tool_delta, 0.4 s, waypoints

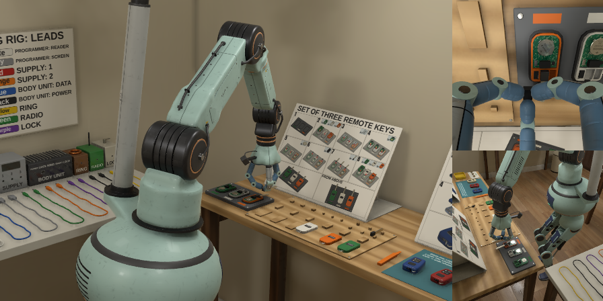R 133 727 1923, 1 100 0, -21 0 98, 11, tips 0 -13 132, 12 7 133, -12 7 133. Base. Camera 770, 0 30 95, 100 -2 0

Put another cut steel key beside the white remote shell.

R549565512499500500489t500502499i497499498m503499498 B500500500
